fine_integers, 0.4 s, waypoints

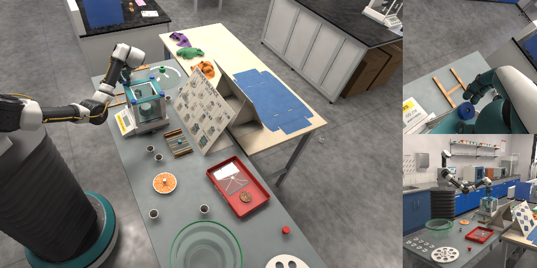R 567 -245 244, -1 0 -100, 34 94 0, 34, tips 15 22 124, 23 71 126, 6 71 125, -10 40 66, -21 39 59. Base. Camera -341 -912 1123, 63 16 -76, 31 -95 6
56681,-24547,24367,-5425,-30884,-55,3384,1503,2248,12440,2324,7114,12570,647,7148,12521,-967,4005,6589,-2146,3946,5913,0,0,0

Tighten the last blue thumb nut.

56621,-24523,24396,-5354,-30903,-26,2293,1501,2749,12440,2324,6514,12570,647,6648,12521,-971,4001,6593,-2115,3938,5922,11,-10,-2
